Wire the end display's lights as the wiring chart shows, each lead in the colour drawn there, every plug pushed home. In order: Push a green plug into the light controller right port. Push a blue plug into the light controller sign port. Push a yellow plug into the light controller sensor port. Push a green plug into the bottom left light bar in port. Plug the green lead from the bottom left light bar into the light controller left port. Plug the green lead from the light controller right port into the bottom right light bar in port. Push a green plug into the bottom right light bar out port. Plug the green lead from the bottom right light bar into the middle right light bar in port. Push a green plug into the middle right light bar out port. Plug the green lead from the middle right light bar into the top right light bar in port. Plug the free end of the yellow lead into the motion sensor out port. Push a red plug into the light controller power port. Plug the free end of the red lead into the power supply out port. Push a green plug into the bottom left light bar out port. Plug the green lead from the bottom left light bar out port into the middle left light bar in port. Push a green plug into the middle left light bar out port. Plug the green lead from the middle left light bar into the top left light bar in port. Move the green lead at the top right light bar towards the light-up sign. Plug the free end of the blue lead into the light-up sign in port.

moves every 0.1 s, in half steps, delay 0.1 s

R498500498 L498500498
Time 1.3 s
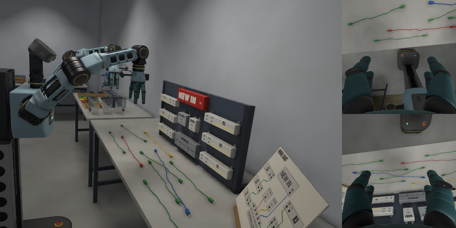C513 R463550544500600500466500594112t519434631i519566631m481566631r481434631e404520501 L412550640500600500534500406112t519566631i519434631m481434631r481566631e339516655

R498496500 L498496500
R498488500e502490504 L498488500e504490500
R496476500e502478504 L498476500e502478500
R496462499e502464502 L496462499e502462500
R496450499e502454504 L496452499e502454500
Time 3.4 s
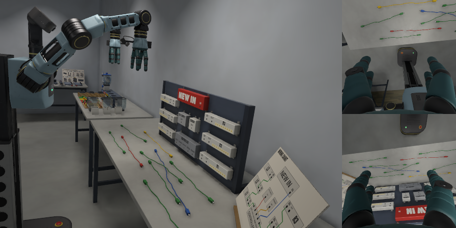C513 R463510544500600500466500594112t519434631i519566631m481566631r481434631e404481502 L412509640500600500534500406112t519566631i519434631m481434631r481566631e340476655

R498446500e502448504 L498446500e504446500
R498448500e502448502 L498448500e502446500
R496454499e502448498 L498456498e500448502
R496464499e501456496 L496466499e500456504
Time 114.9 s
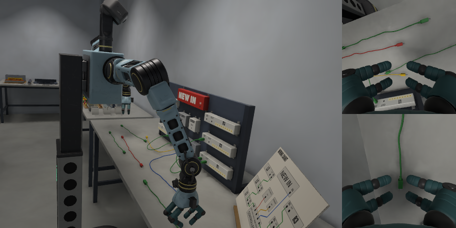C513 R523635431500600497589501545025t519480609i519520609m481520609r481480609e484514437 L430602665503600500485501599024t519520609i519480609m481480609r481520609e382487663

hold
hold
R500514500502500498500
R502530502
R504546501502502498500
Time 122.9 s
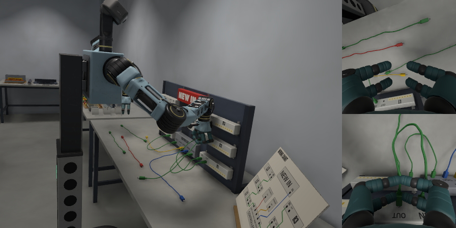C513 R548602542503600501453500588000t519497607i519507608m481511608r481489608e505555477 L430602665503600500485501599024t519520609i519480609m481480609r481520609e382486662

R517500508
R519502508
R517502506
hold
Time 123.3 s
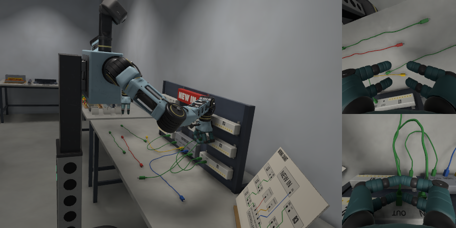C513 R549603543503600501453500588000t519497607i519507608m481511608r481489608e506555479 L430602665503600500485501599024t519520609i519480609m481480609r481520609e382487663

R506500501
R502500498
R500500498
hold
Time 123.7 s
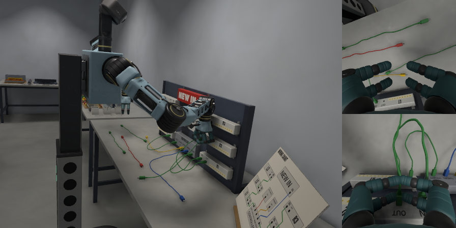C513 R549603543503600502453500588000t519497607i519507608m481511608r481489608e506555478 L430602665503600500485501599024t519520609i519480609m481480609r481520609e382487663

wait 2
Ri500479478m500479480r500520480
Rt500507492i500485485m500485486r500515486
Rt500494499i500500496m500497496r500502496
Rt500486501i500512500m500507501r500492501
Rt500484502i500515501m500509501r500491501
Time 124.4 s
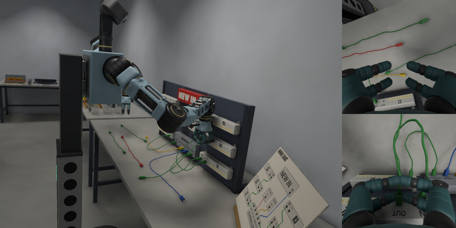C513 R549603543503600502453500588000t519494607i519507607m481512607r481488607e506555478 L430602665503600500485501599024t519520609i519480609m481480609r481520609e382487663

Rt500485502i500515502m500510502r500490502
Rt500493501i500507501m500506501r500494501
Rt500499501i500502501r500498501
R496496499t500502500m500503501
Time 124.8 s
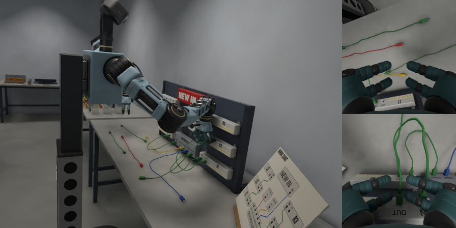C513 R550603543503600502453500589027t519478609i519521609m481520608r481479609e506555478 L430602665503600500485501599024t519520609i519480609m481480609r481520609e382486662

R487486496i500499500r500501500
R474474489500498500500m500502502
R448468474500484500500m500500501
R420472459500468500500m500498500
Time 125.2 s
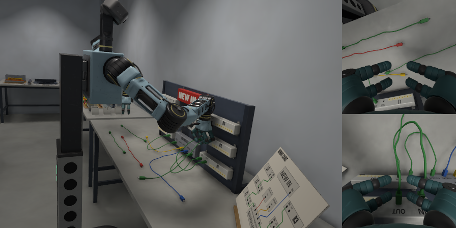C513 R547600542503600502453500588024t519480609i519521609m481522609r481479609e505554475 L430602665503600500485501599024t519520609i519480609m481480609r481520609e382486662

R403488449500450500500
R399506448500440502500
R403522449500434502500
R410530453500432502500
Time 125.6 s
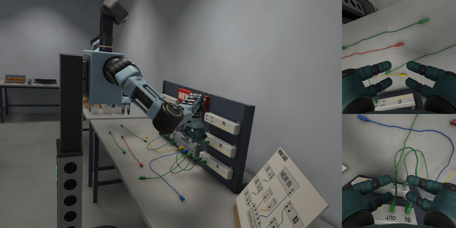C513 R532598535503600503430500572024t519480609i519520609m481520609r481480609e499551462 L430602665503600500485501599024t519520609i519480609m481480609r481520609e382487662

R414536456498430502500
R418540458498430502500
R420540459500430502500
R423538461500430502500
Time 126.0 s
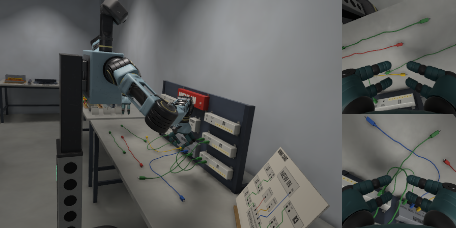C513 R518605528502600503408500539024t519480609i519520609m481520609r481480609e494546452 L430602665503600500485501599024t519520609i519480609m481480609r481520609e382487663

R421532461500430502500
R421528461500430502500
R415530462500430502500
R413532462500432500500
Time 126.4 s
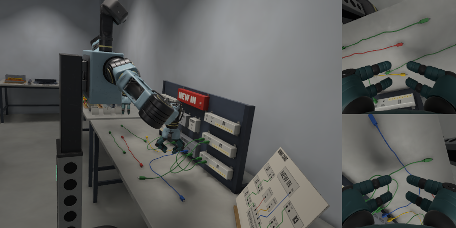C513 R505610521500600503400500499024t519480609i519520609m481520609r481480609e490540445 L430602665503600500485501599024t519520609i519480609m481480609r481520609e382487663

R408532459500436500500
R408530459500442500500
R420526470500458500500
R438522487500476502500
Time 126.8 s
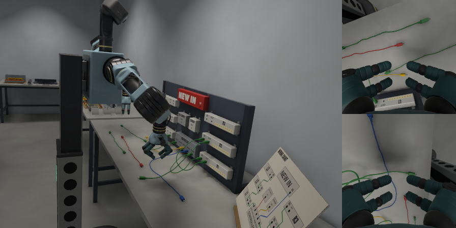C513 R490616515499600503407500463024t519480609i519520609m481520609r481480609e487535441 L430602665503600500485501599024t519520609i519480609m481480609r481520609e382487663

R462514499
hold
hold
hold
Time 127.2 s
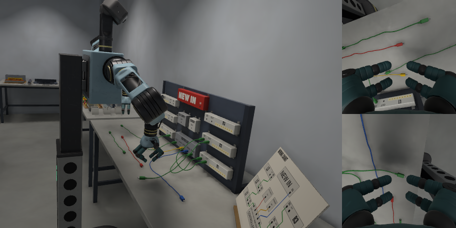C513 R484618514498600503410500456024t519480609i519520609m481520609r481480609e486537441 L430602665503600500485501599024t519520609i519480609m481480609r481520609e382487663

hold
hold
hold
R500500500
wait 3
R500512502500486498500
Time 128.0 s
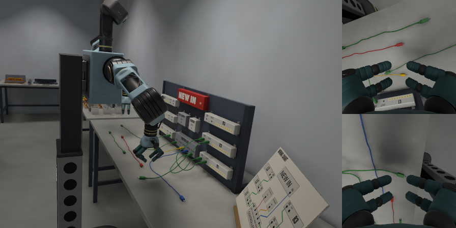C513 R484618515498600503410499457024t519480609i519520609m481520609r481480609e486537441 L430602665503600500485501599024t519520609i519480609m481480609r481520609e382487663

R501524506500470498500
R501536510500452498500
R501540512500438500500
R504540514500430500500
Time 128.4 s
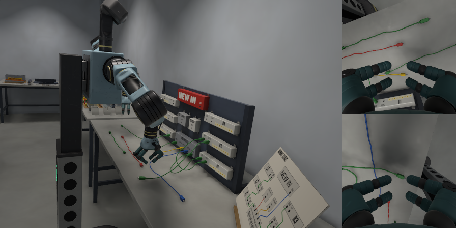C513 R484622516498600502419500441024t519480609i519520609m481520609r481480609e486542443 L430602665503600500485501599024t519520609i519480609m481480609r481520609e382487663

R504540514500426498500
R502542516500426498500
R500542516500428498500
R500540516500436500500
